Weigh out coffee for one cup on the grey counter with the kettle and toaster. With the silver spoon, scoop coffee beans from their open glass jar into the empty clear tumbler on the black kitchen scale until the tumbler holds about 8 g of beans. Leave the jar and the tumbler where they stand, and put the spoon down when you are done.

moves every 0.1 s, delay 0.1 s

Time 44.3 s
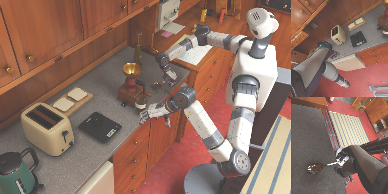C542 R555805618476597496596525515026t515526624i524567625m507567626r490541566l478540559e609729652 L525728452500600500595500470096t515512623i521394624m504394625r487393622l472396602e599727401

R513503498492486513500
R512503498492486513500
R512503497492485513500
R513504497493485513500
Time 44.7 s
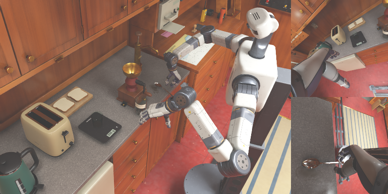C542 R559806617461590481585543530026t515526624i524567625m507567626r490541566l478540559e620728659 L525728452500600500595500470096t515512623i521394624m504394625r487393622l472396602e599727401

R513504498492486513500
R512504499492486514500
R512504499492486514500
R512504498493485514500
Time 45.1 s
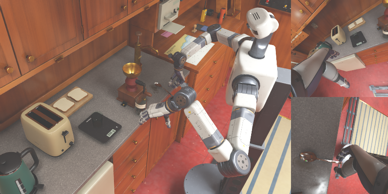C542 R564807615452580464570560540026t515526624i524567625m507567626r490541566l478540559e632728665 L525728452500600500595500470096t515512623i521394624m504394625r487393622l472396602e599727401

R512504497493485513500
R511504498493486513500
R510504498493487513500
R509503499494488511500
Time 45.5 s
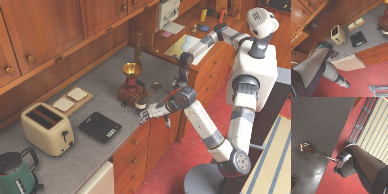C542 R568808614447567447549575545026t515526624i524567625m507567626r490541566l478540559e644727668 L525728452500600500595500470096t515512623i521394624m504394625r487393622l472396602e599727401

R507502499495491508500
R504502500497495505500
R502501499
R501501500500499501500
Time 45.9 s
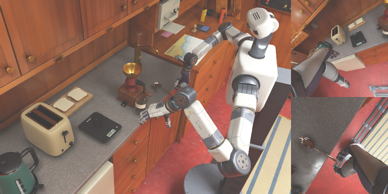C542 R571809613447556437534583545026t515526624i524567625m507567626r490541566l478540559e651726669 L525728452500600500595500470096t515512623i521394624m504394625r487393622l472396602e599727401

hold
R500500500
R500500500499501500500
R501505500496502505500
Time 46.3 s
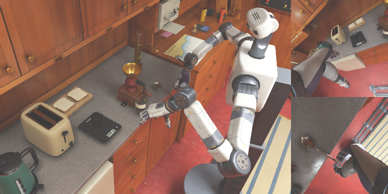C542 R571809613447556436533583545026t515526624i524567625m507567626r490541566l478540559e652726669 L525728452500600500595500470096t515512623i521394624m504394625r487393622l472396602e599727401

R503511501493504511500
R504515502492506514500
R505515503491506515500
R504515503491506516500
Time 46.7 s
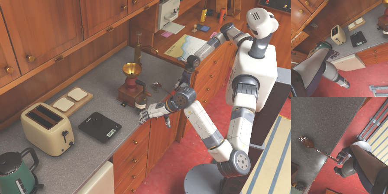C542 R571812613439545435525589537026t515526624i524567625m507567626r490541566l478540559e656727669 L525728452500600500595500470096t515512623i521394624m504394625r487393622l472396602e599727401

R504516502491506516500
R503515501491507516500
R504516501491506516500
R504515501491506516500
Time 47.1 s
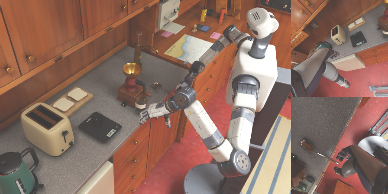C542 R572817614426523436509597525026t515526624i524567625m507567626r490541566l478540559e662732668 L525728452500600500595500470096t515512623i521394624m504394625r487393622l472396602e599727401

R503515500491505515500
R500513499493505512500
R497511498494504510500
R492508495496503506500
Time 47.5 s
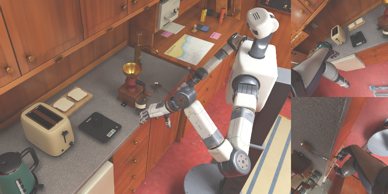C542 R573822614420500440491599513026t515526624i524567625m507567626r490541566l478540559e671744663 L525728452500600500595500470096t515512623i521394624m504394625r487393622l472396602e599727401

R487506492498502503500
R484504490
R485503489
R488501492
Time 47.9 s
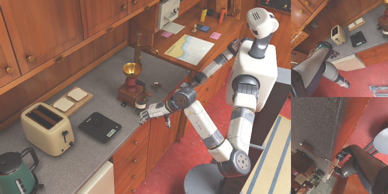C542 R569824611418494443485598510026t515526624i524567625m507567626r490541566l478540559e671751659 L525728452500600500595500470096t515512623i521394624m504394625r487393622l472396602e599727401

R492501494
R496501497
hold
hold
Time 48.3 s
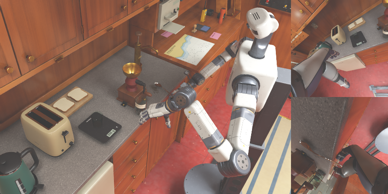C542 R565824609418494443485598510026t515526624i524567625m507567626r490541566l478540559e669754657 L525728452500600500595500470096t515512623i521394624m504394625r487393622l472396602e599727401

hold
R499500500500500499500t500505500i500496500m500494499
R499500500500500498500
Rt500505500i500496500m500494500
